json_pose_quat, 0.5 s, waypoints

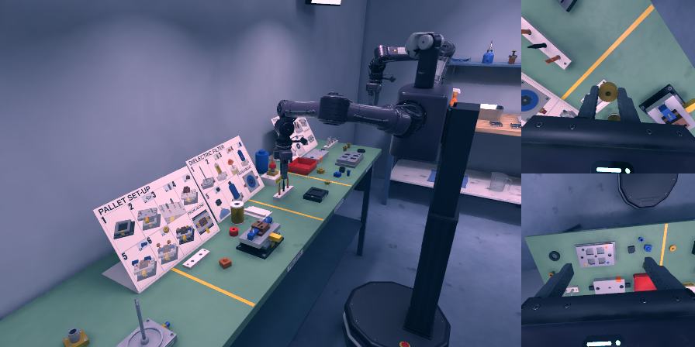R 332 -388 380, 0 0 -100, 0 100 0, 110. L 513 314 191, 0 0 -100, -65 76 0, 29. Base. Camera -106 1502 766, 49 -78 -39, -85 -52 -2
{"right": {"position": [0.332, -0.388, 0.380], "rotation": [0.000, 0.000, -1.000, 0.000], "gripper": 0.110}, "left": {"position": [0.513, 0.314, 0.191], "rotation": [0.002, -0.349, 0.937, -0.001], "gripper": 0.029}, "base": [0.000, 0.000, 0.000]}

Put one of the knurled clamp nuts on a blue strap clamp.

{"right": {"position": [0.334, -0.387, 0.379], "rotation": [0.002, 0.000, -1.000, -0.001]}, "left": {"position": [0.492, 0.499, 0.162], "rotation": [0.001, -0.492, 0.870, -0.001], "gripper": 0.015}}
